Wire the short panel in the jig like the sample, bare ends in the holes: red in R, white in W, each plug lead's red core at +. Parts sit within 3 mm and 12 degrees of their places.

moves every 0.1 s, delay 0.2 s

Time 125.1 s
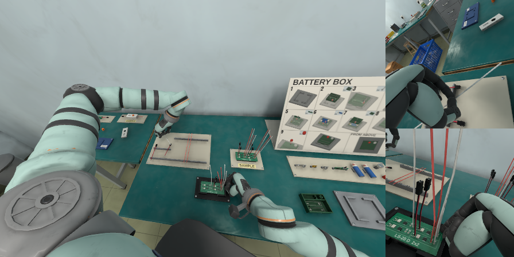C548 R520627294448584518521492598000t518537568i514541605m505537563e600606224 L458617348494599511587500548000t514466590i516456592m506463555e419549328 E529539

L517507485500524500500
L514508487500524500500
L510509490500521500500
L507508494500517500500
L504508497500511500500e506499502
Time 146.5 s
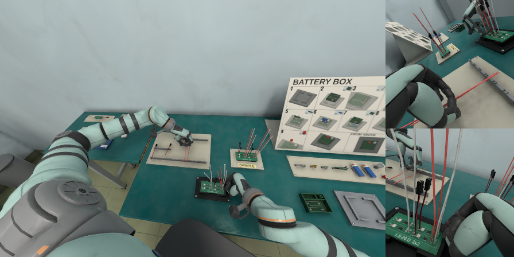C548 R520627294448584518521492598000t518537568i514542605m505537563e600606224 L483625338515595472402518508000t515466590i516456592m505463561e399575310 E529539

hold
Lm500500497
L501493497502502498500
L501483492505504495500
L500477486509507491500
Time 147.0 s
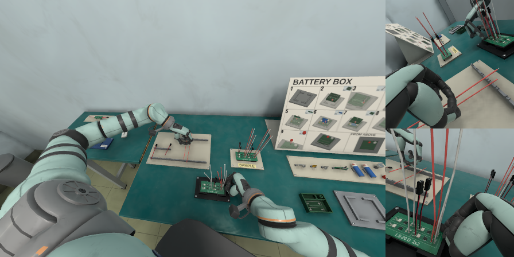C548 R520627294448584518521492598000t518537568i514542605m505537563e600606224 L483623338515595472402518508000t515466590i516456592m505463557e398574310 E529539

L501476482513512486500m500499499
L501479479516514484500
L501483478517515483500
L502487478517515483500
L503489478516515483500
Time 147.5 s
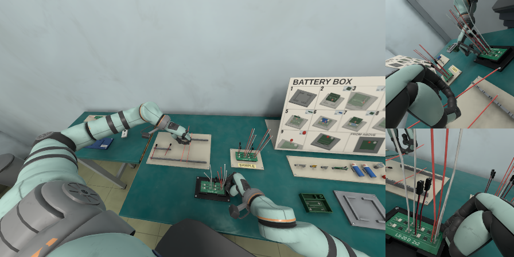C548 R520627294448583518521492598000t518537568i514542605m505537563e600606224 L484613331531594487410533529000t515466590i516456592m505462555e392571304 E529539

L503490478516515483500
L503492478517515483500e497519484
L504494478517515483500
L505495478517515483500
L506495479517515483500
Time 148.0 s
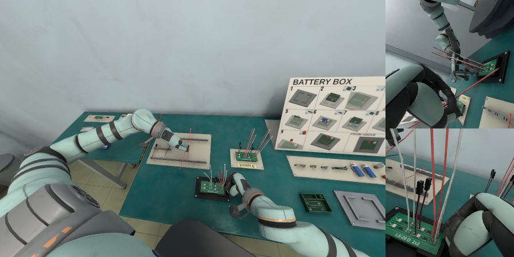C548 R520627294448584518521492598000t518537568i514542605m505537563e600606224 L486606318561579505440542568000t515466590i516456592m505462554e387580294 E529539

L507496479517515483500
L508498478517515483500
L509499478517515483500
L512499479517515483500
L515501479517515483500
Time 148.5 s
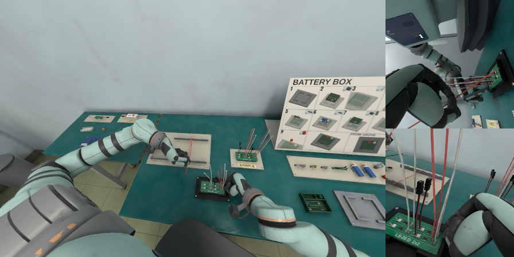C548 R520627294448584518521492598000t518537568i514542605m505537563e600606224 L491604307585552506476529592000t515466590i516456592m505462554e389588289 E529539

L517502480515513485500
L519503482512510489500
L520503486508507493500
L519503490
L513503494
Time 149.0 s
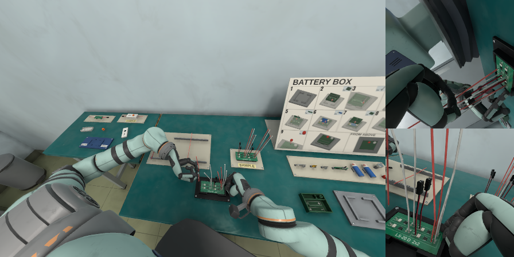C548 R520627294448584518521492598000t518537568i514542605m505537563e600606225 L499605297596528496502507600000t515466590i516456592m505462554e395595290 E529539

L505501498
hold
hold
L502501499500497499500
L504502499500493499500
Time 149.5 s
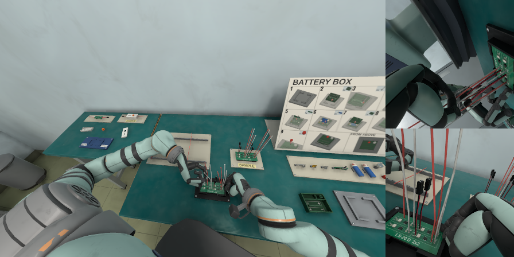C548 R520627294448583518521492598000t518537568i514542605m505537563e600606224 L505606294596526494505504600000t515466590i516456592m505462554e399598292 E529539

L504502499501492499500
L503503499501493499500
L503502499500495499500
L502501499
hold
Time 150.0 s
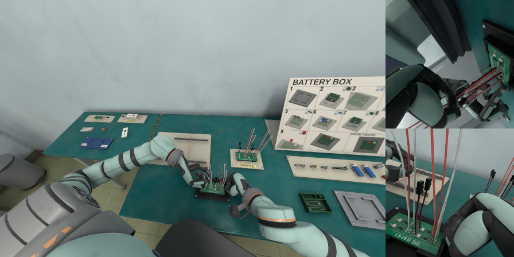C548 R520627294448583518521492598000t518537568i514542605m505537563e600606225 L507608294597524504495503600000t515466590i516456592m505462554e398601288 E529539

hold
hold
L500500500
L500502499
L500502499
L500502499
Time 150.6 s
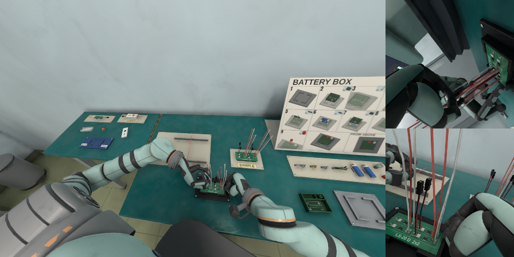C548 R520627294448583518521492598000t518537568i514542605m505537563e600606225 L507609294597524506493504600000t515466590i516456592m505462554e398601287 E529539

hold
hold
Lt500497498i500503498
Lt500499500i500501500
Lt500501500i500499500
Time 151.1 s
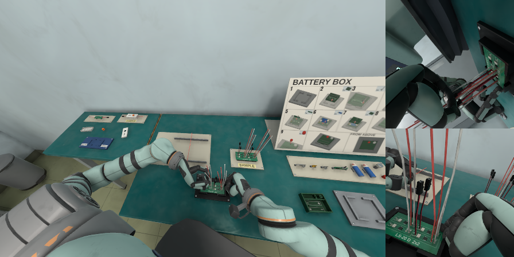C548 R520627294448583518521492598000t518537568i514542605m505537563e600606225 L507610294597524506493504600000t514466590i516456592m505462554e398602287 E529539

Lt500502500
Lt500503500i500497500
Lt500504500i499495500m500500502
Lm500499503
Lm500501505
L498499500m500500503
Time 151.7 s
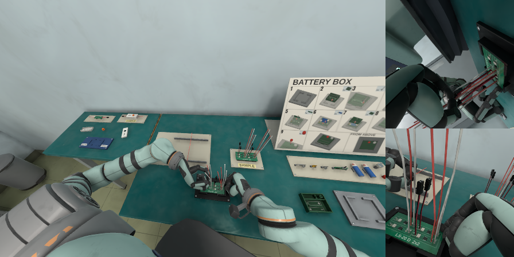C548 R520627294448583518521492598000t518537568i514542605m505537563e600606225 L507610294597524506493504600000t514469591i516453592m505462555e398602287 E529539

L486498504m500500502
L473497509499500501500m500500502e483488489
L470497517496496504500m500500502
L474498524492492509500
L482498525488489513500m500500502
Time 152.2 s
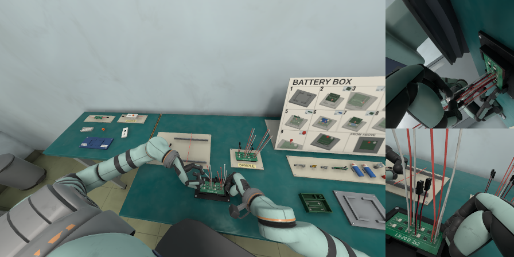C548 R520627294448583518521492598000t518537568i514542605m505537563e600606224 L501609296597525506493504600002t514471590i515450592m505463559e394599284 E529539

L489497521485487515500
L494498519484486517500
L496498518484485517500
L497499517484485517500m500500501
L497499517484486517500
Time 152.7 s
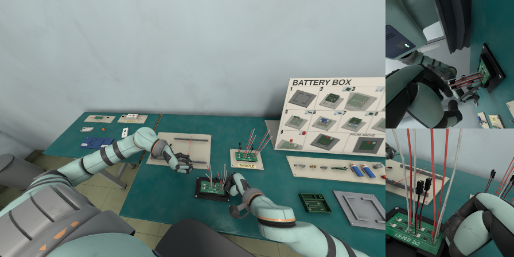C548 R520627294448584518521492598000t518537568i514542605m505537563e600606225 L491610309585550516469523592001t514471590i515450592m505463562e388590286 E529539

L498499517484486516500
L499499517485486516500
L500500517485486517500
L500501517484485517500
L501502517484485517500e509488520
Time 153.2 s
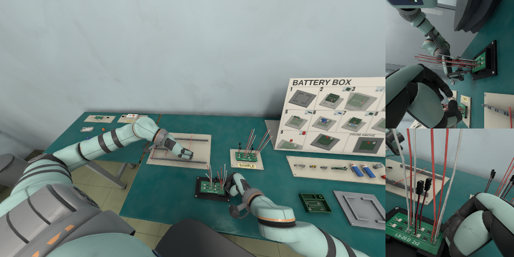C548 R520627294448584518521492598000t518537568i514542605m505537563e600606225 L489611319559579516437533571001t514471590i515450592m505463562e388580294 E529539

L501502516484486517500
L502502517484486517500
L502503517484486517500
L502505517484485517500
L503507516485486516500
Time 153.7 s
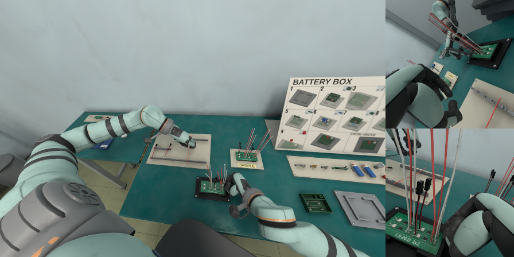C548 R520627294448584518521492598000t518537568i514542605m505537563e600606224 L488613328527596500412525540001t514471590i515450592m505463562e393572306 E529539

L503507514487488514500
L503506511490490512500
L503506508493493509500
L502505505495495506500
L501502502
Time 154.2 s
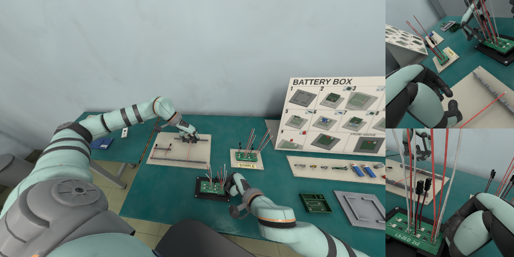C548 R520627294448584518521492598000t518537568i514542605m505537563e600606224 L489617336502597477401505513001t514471590i515450592m505463562e403571315 E529539

hold
hold
L497505500500500500500
L494512500
Ri499510501 L493516500
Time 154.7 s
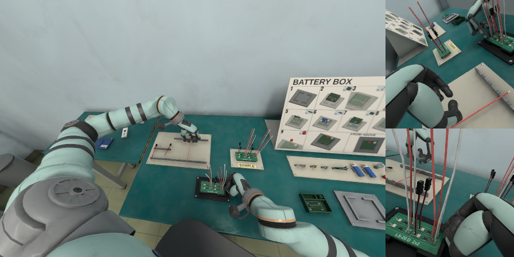C548 R520627294448584518521492598000t518537568i514542605m505537563e600606224 L489619337498596473400500508001t514471590i515450592m505463562e405572317 E529539

L495517500
L497514499
L499510499
L500507500
L500505500
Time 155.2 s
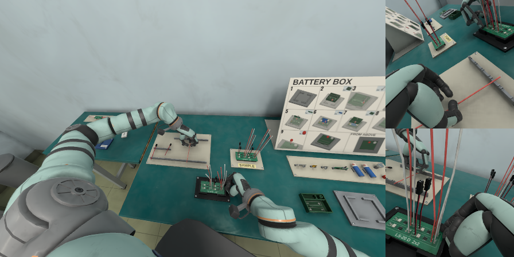C548 R520627294448584518521492598000t518537568i514542605m505537563e600606224 L486627338498596472400500508001t514471590i515450592m505463562e404575315 E529539

L500502499
L500501499
Ri498511501
hold
Ri498511501
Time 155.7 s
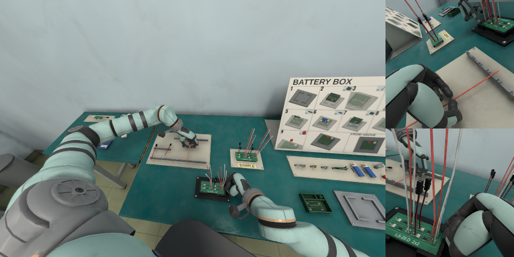C548 R520627294448584518521492598000t518537568i514542605m505537563e600606224 L486631338498596472400500508001t514471590i515450592m505463562e405576315 E529539

Ri498511501
Lt500497500i500503500
Lt501495500i501505500
Li501505500
Lt501496500i501505499
L500498499t500496500
L500494499t500500499i500502499
L500490499t500498498i500504498m500500498
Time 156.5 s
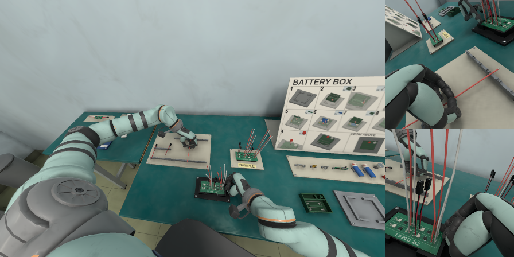C548 R520627294448584518521492598000t518537568i514542605m505537563e600606224 L486631338498596473400500508000t515466591i516455592m505463562e405576315 E529539

L500484499m500500497
L500480499t501496498i501504498
L501486500m500500497
hold
L500498499t500496498m500500497
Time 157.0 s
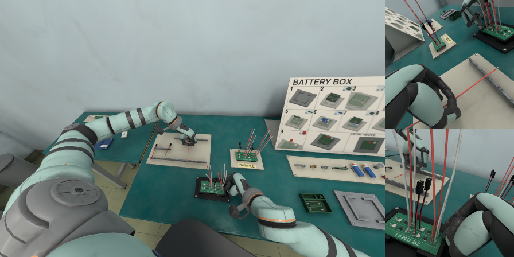C548 R520627294448584518521492598000t518537568i514542605m505537563e600606224 L486625338498596473400500508000t515466590i516457592m505463560e404573315 E529539

hold
L500497499
L500490495503502497500m500500498
L500481490507506493500
L500479486511510489500
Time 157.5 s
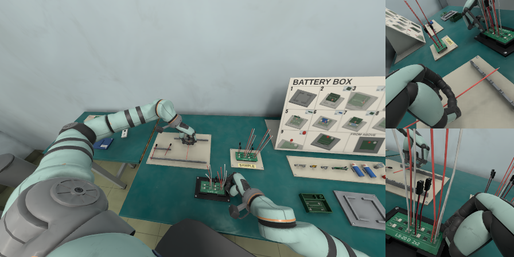C548 R520627294448584518521492598000t518537568i514542605m505537563e600606224 L486623338498596473400500508000t515466591i516457592m505463557e403572315 E529539

L500481484515513485500
L499484483517514483500
L499486483517515483500e483504481
L500488483517515483500
L500491482517515482500
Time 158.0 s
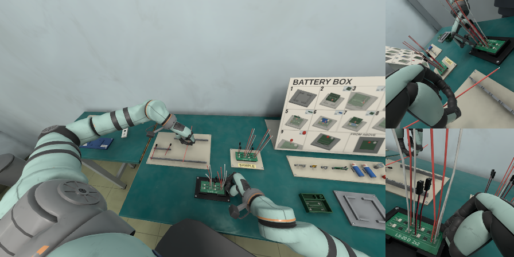C548 R520627294448583518521492598000t518537568i514542605m505537563e600606224 L486614331517598494406518530000t515466591i516457592m505463555e395569309 E529539

L500492482517515483500
L500492483517515483500
L501493483517515483500
L501495482517515483500
L502496482517515483500
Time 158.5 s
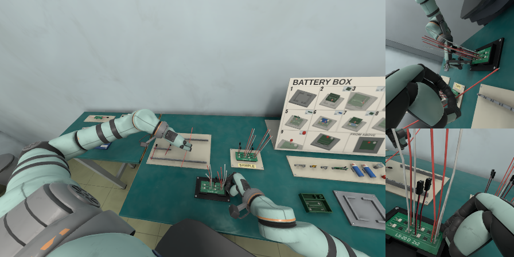C548 R520627294448583518521492598000t518537568i514542605m505537563e600606224 L487609323550585516428530562000t515466591i516457592m505463555e387574297 E529539

L503495482517515483500
L503496481517515483500
L503497481517515483500
L505497480518515483500
L507497478517514484500
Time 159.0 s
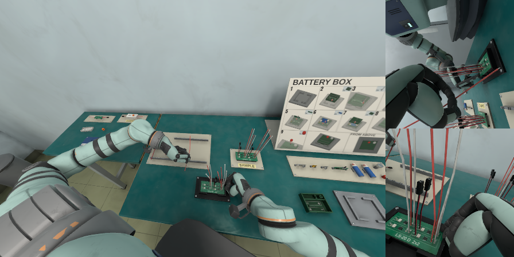C548 R520627294448584518521492598000t518537568i514542605m505537563e600606224 L489606313579557521459524588000t515466591i516457592m505463555e386584287 E529539

L511498473515513485500
L516499469513511487500e510519493
L523501469508507493500
L528503474
L525503483
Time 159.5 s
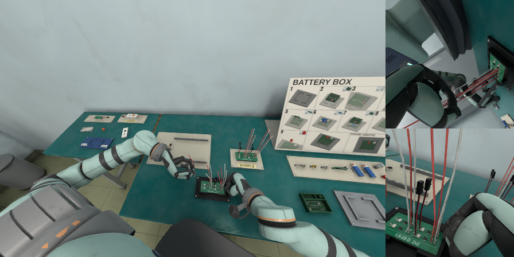C548 R520627294448584518521492598000t518537568i514542605m505537563e600606225 L495604299596525512487503599000t515466591i516457592m505463555e389594282 E529539

L519503492500500500500
L510502497
hold
hold
hold
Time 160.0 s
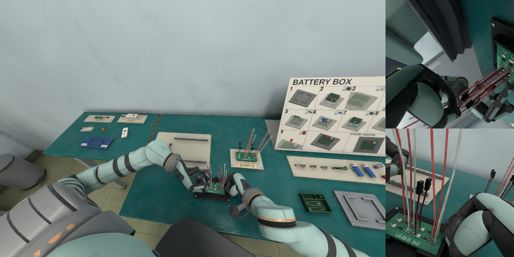C548 R520627294448583518521492598000t518537568i514542605m505537563e600606225 L506606291597523510489501599000t515466591i516457592m505463555e395600285 E529539

hold
L501502500498500499500
L501505500496500499500
L500504499
L500502499
hold
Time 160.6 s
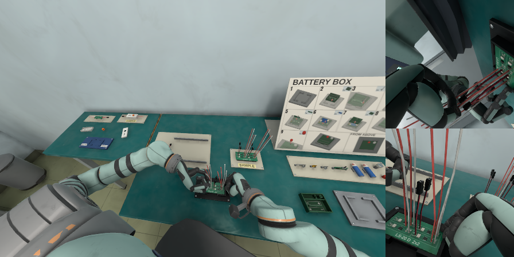C548 R520627294448583518521492598000t518537568i514542605m505537563e600606225 L506608291597523509489505599000t515466591i516457592m505463555e396601283 E529539

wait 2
L500500499
L501502499
L501502500
L500502500
hold
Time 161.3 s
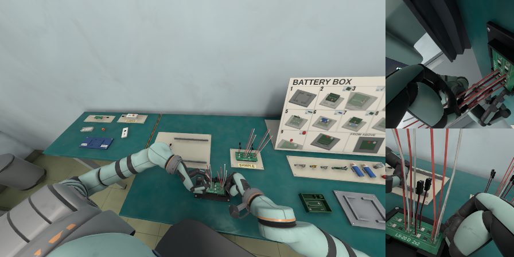C548 R520627294448583518521492598000t518537568i514542605m505537563e600606225 L507609291597523509489504599000t515466591i516457592m505463555e396602283 E529539

hold
hold
Ri498510501 Lt500498499i500502499
Lt501500500i500501500
Lt500501500i500499500
Lt500502500i500498500
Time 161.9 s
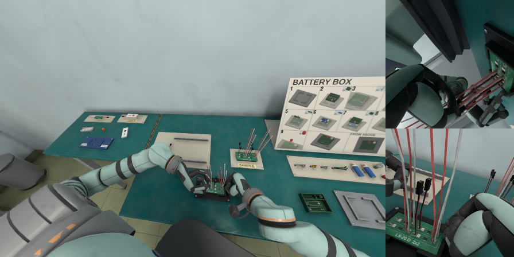C548 R520627294448583518521492598000t518537568i514542605m505537563e600606225 L507610291597523509489505599000t515466591i516456592m505463555e396602283 E529539

Lt500503500i500497500
Lt500507500i499492500m500500503
Lt500505500m500500505
Lm500500505
Lm500500504
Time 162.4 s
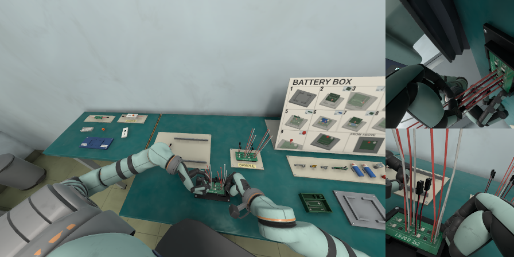C548 R520627294448583518521492598000t518537568i514542605m505537563e600606225 L507610291597523509489504599001t515471591i516451592m505463556e396602283 E529539

Lm500500503
L492498500499499501500
L479497503497498502500
L469496507493495506500
L464496513488490511500
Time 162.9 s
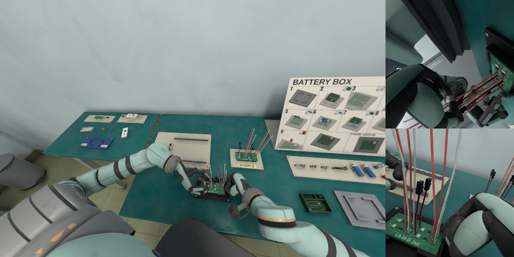C548 R520627294448583518521492598000t518537568i514542605m505537563e600606224 L504609292597524510488506599005t515473591i515448592m505463562e395601282 E529539

L465496519485486514500e476474485
L468495522483485516500e481475489
L471496523483486516500
L473497524483486516500
L474497525483485516500
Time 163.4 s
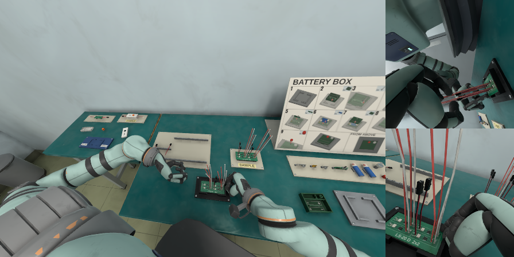C548 R520627294448584518521492598000t518537568i514542605m505537563e600606225 L485608301584550520464524590005t515473591i515448592m505463562e382587275 E529539

L475498525483485516500
L476499526483485516500
L478499526483485516500
L478500526484485516500
L479501527484485516500
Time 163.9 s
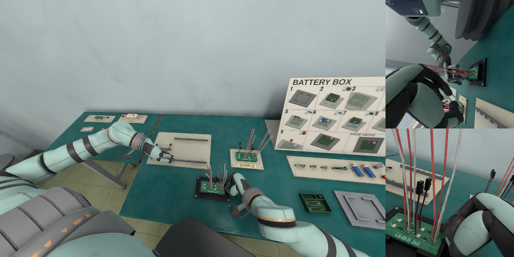C548 R520627294448584518521492598000t518537568i514542605m505537563e601606225 L470609316558579518432535565005t515473591i515448592m505463562e377572277 E529539

L480503527483486516500
Ri498511502 L480504528483486516500
L481506528484485516500
L482508527484485516500
L483509525485487515500
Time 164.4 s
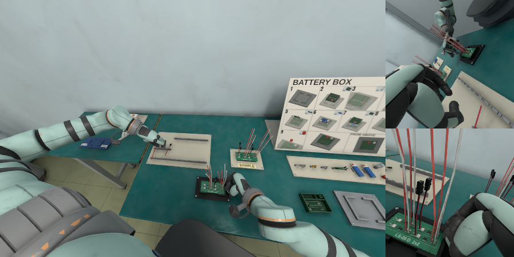C548 R520627294448584518521492598000t518537568i514542605m505537563e600606225 L457612331528596501409526532005t515473591i515448592m505463562e378558287 E529539

L486510522487489513500
L490510516491491510500
L494509511494494507500
Ri498511502 L497506506496497504500
hold
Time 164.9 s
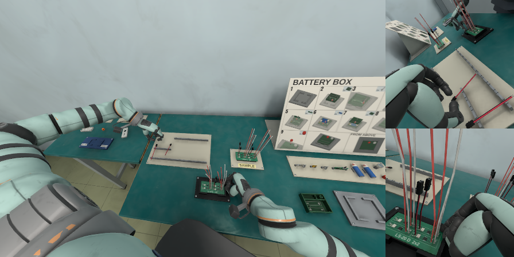C548 R520627294448584518521492598000t518537568i514542605m505537563e600606224 L448618342507598481401508507005t515473591i515448592m505463562e384553298 E529539

hold
hold
hold
L497505499
L494511499
L493515499
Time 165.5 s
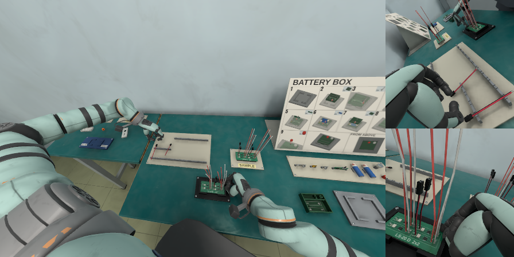C548 R520627294448584518521492598000t518537568i514542605m505537563e600606224 L448619343505597478400506505005t515473591i515448592m505463562e385555299 E529539

L495517499
L498514499
L499510499
L500507499
L501504500
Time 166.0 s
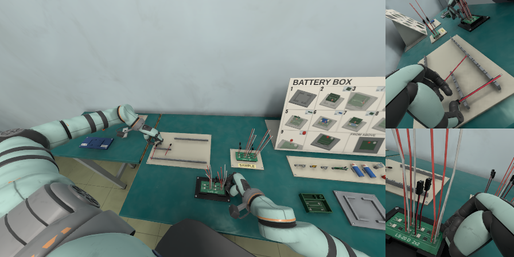C548 R520627294448584518521492598000t518537568i514542605m505537563e601606224 L445629343505597478400507505005t515473591i515448592m505463562e385561299 E529539

L501502500
L500501499
hold
hold
hold
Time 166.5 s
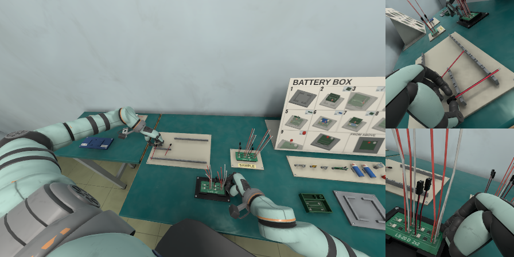C548 R520627294448584518521492598000t518537568i514542605m505537563e600606224 L445631343505597478400506505005t515473591i515448592m505463562e385562299 E529539

Lt500495500i500505500
hold
Li500505500
Lt500497500i501506500
Lt500501499i500502499
Lm500500499
L501496499m500500498
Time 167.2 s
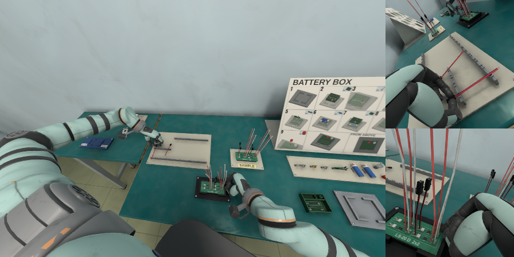C548 R520627294448584518521492598000t518537568i514542605m505537563e600606224 L445631343505597478400506505000t515469591i515452593m505463562e385562299 E529539

L501492499t500497499i500502499
L500487499500500501500m500500498
L500481499
L501482499t500498500
hold
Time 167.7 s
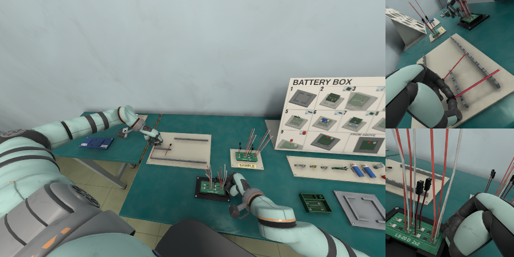C548 R520627294448584518521492598000t518537568i514542605m505537563e600606224 L445628343505598478400506505000t514470590i515453592m505463560e385560299 E529539

Ri498511502 L500497499
hold
hold
L506486492
L513474484501500499500e495481494
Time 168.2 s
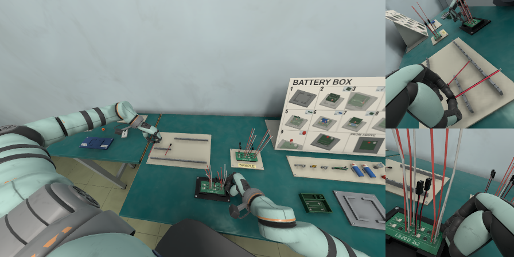C548 R520627294448584518521492598000t518537568i514542605m505537563e600606224 L445624343504597478400506505000t514470591i515453592m505463559e385557299 E529539

L519472475504503496500
L523475469508507491500
L524480468512510487500e490496481
L521485470514512485500
L518489473516513484500
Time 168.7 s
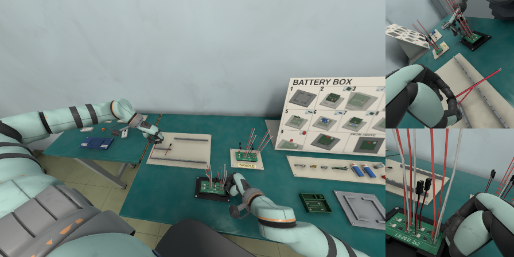C548 R520627294448584518521492598000t518537568i514542605m505537563e600606224 L453613334510598485401511511000t514470591i515453592m505463559e382547294 E529539

L518491475516514483500
L519493476516514483500
L519494477516514483500
L518495478516513483500
L518496478516513483500
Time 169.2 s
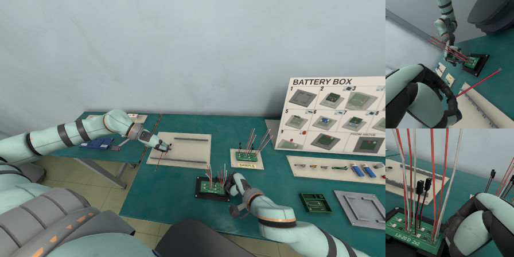C548 R520627294448584518521492598000t518537568i514542605m505537563e601606225 L465607320538592508414532541000t514470591i515453592m505463559e376558282 E529539

L519497479516514484500
L519498480516514484500
L519499480516514484500
L520500480516514484500
L521500482516513484500
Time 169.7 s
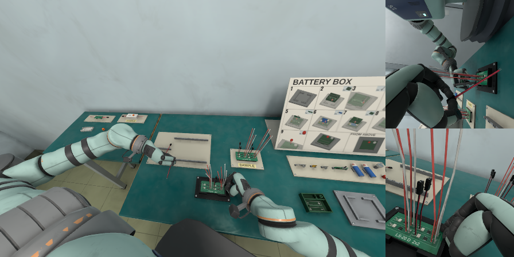C548 R520627294448584518521492598000t518537568i514542605m505537563e601606225 L477605308571567521444537574000t514470591i515453592m505463559e377577275 E529539

L522501483516513484500
L523502483516514484500
L524503484516513484500
L523503488514511486500
L521503491511509490500
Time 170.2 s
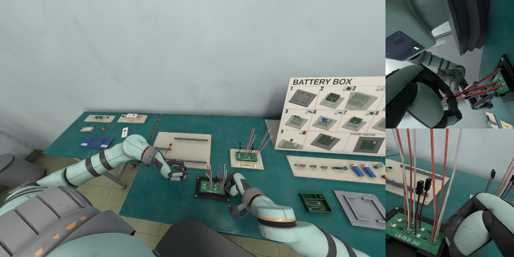C548 R520627294448584518521492598000t518537568i514542605m505537563e600606225 L489605299591539516473525593000t514470591i515453592m505463559e383589275 E529539

L518504494506506494500
L515503496502502498500
L509501497501500500500
hold
hold
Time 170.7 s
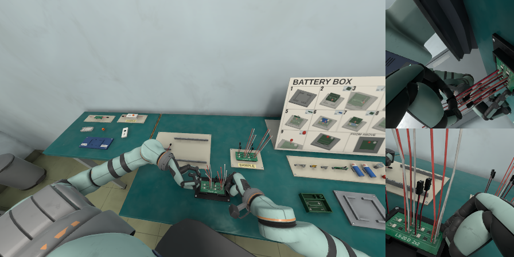C548 R520627294448583518521492598000t518537568i514542605m505537563e600606225 L501607294598520508489512599000t514470591i515453592m505463559e392599280 E529539

hold
L500499501499505499500
L501500502499511498500
L501501502499512499500
L501501502499512499500
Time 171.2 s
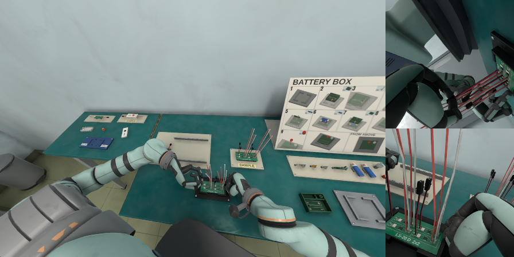C548 R520627294448584518521492598000t518537568i514542605m505537563e600606225 L501607294598519503495512599000t514470591i515453592m505463559e393599282 E529539

L501501502499513499500
L501501502499512499500
L501500501500507499500
L501500500
hold
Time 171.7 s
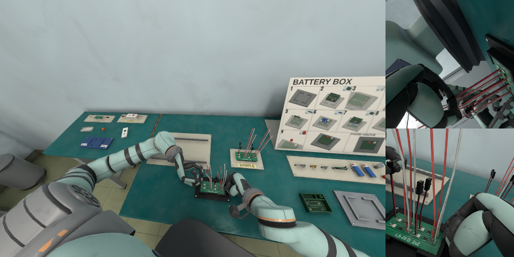C548 R520627294448583518521492598000t518537568i514542605m505537563e600606224 L501608295597517481517514598000t514470591i515453592m505463559e400599292 E529539

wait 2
L500500499
L500502499
L500502500
L500502500
hold
